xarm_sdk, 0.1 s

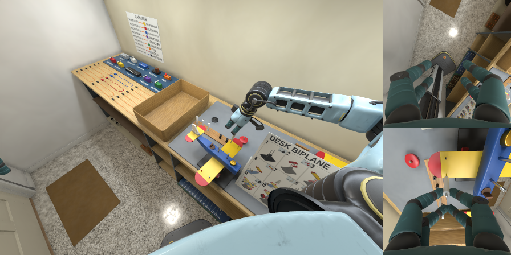R 427 -346 210, 17 9 -98, -39 92 1, 6, tips 18 -12 131, 19 10 130, -19 6 130, -19 -5 130. L 360 355 414, 0 0 -100, 81 -59 0, 56, tips 19 36 131, 19 -36 131, -19 -36 131, -19 36 131. Base. Head -21 50. Camera 124 -27 700, 59 -23 -77, -35 -94 0
right.set_servo_cartesian([427.0, -345.8, 209.7, 179.2, 10.8, -157.0])
right.set_gripper_position(47)
right.move_thumb(18.4, -12.2, 130.8)
right.move_index(18.6, 10.2, 130.1)
right.move_middle(-18.6, 5.8, 130.1)
right.move_ring(-18.6, -5.1, 130.1)
left.set_servo_cartesian([360.1, 355.5, 414.3, 179.9, 0.1, 53.7])
left.set_gripper_position(426)
left.move_thumb(18.6, 36.0, 131.0)
left.move_index(18.6, -36.1, 131.0)
left.move_middle(-18.6, -36.0, 130.9)
left.move_ring(-18.6, 35.6, 130.6)
base.move(0.0, 0.0, 0.0)
head.move(-20.7, 50.4)

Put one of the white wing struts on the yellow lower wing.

right.set_servo_cartesian([427.2, -345.7, 209.3, 179.2, 10.4, -157.0])
right.set_gripper_position(0)
right.move_thumb(18.5, -2.7, 127.4)
right.move_index(18.6, -4.2, 123.7)
right.move_middle(-18.6, -7.1, 123.2)
right.move_ring(-18.6, 8.5, 123.3)
left.set_servo_cartesian([360.0, 355.4, 414.3, 179.9, 0.1, 53.7])
left.set_gripper_position(432)
left.move_thumb(18.6, 36.6, 131.1)
left.move_index(18.6, -36.4, 131.0)
left.move_middle(-18.6, -36.3, 130.9)
left.move_ring(-18.6, 36.7, 130.7)
